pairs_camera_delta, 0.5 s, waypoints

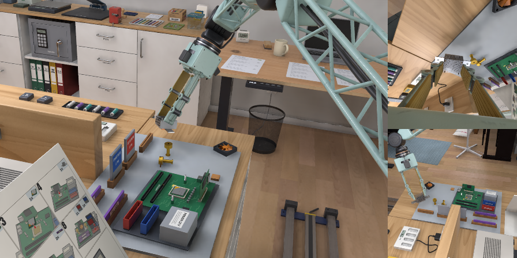R -84 -50 1358, -51 86 8, 37 30 -88, 55. Base. Camera 682, 7 -89 -45

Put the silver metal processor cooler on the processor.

position x=+33 y=+74 z=-180 rotation rx=+4.0 ry=+23.6 rz=+6.4 grip=-9 | base forward=+0 left=+0 turn_left=+0.0
